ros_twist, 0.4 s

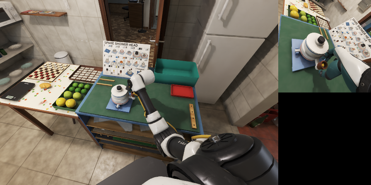R 544 -263 125, 0 0 -100, 99 16 0, 37, tips 15 20 124, 24 73 126, 6 73 125, -10 40 66, -21 39 59. Base. Camera 62 -42 701, 59 -33 -73, -48 -87 0

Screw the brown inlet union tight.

twist: {linear: {x: 0.001, y: 0.000, z: -0.002}, angular: {x: 0.00, y: 0.00, z: -0.04}}
gripper: {position: 0.026}
thumb: {thumb_x: 0.000, thumb_y: 0.012, thumb_z: 0.000}
index: {index_x: 0.000, index_y: -0.015, index_z: 0.000}
middle: {middle_x: 0.000, middle_y: -0.013, middle_z: -0.001}
ring: {ring_x: 0.000, ring_y: 0.000, ring_z: 0.000}
little: {little_x: 0.000, little_y: 0.000, little_z: 0.000}
cmd_vel: {linear: {x: 0.000, y: 0.000}, angular: {z: 0.000}}
